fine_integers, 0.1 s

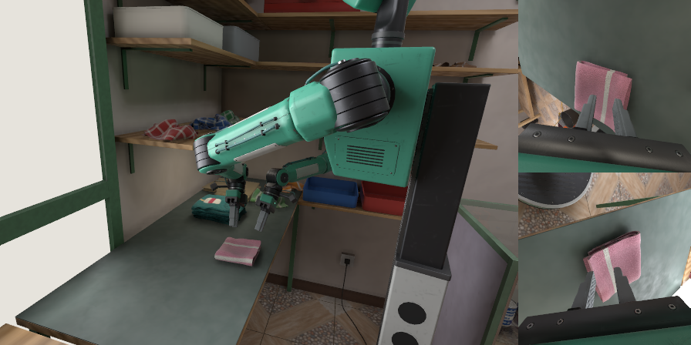R 404 -51 882, 6 54 -84, -16 83 53, 29. L 497 -15 888, -25 49 -83, 17 -83 -54, 27. Base. Camera -29 834 1387, 43 -86 -28, -88 -46 5
40396,-5105,88214,-2160,29097,8559,2935,49704,-1550,88841,-25622,-3120,2675,2674,0,0,0

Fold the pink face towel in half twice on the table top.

40327,-4643,89558,-2246,29284,7688,2935,49706,-1116,90149,-26154,-3183,2725,2973,0,3,2
